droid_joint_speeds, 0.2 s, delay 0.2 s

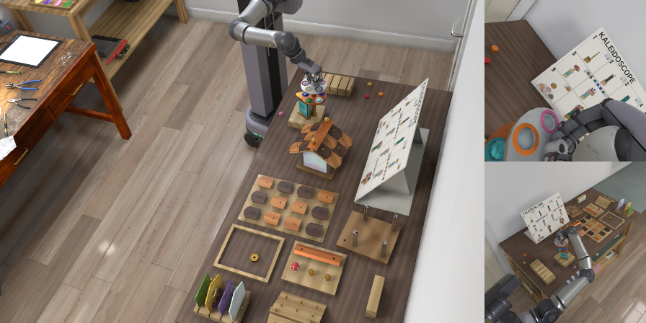R joints 155 83 40 76 -77 -69 -20, 483 -487 216, 2 -4 -100, 99 17 1, 10, tips 13 28 105, 20 50 105, 5 51 106, -8 36 47. Torso joints 737. Base. Camera 1224 -1727 1527, -45 46 -77, 81 57 -13

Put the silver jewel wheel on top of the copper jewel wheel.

[-0.01, 0.05, -0.02, 0.04, -0.03, 0.04, 0.00, 1.00, 0.000, 0.000, 0.000, 0.000, 0.000, 0.000, 0.000, 0.000, 0.000, 0.000, 0.000, 0.000, 0.000, 0.000, 0.000, 0.00]
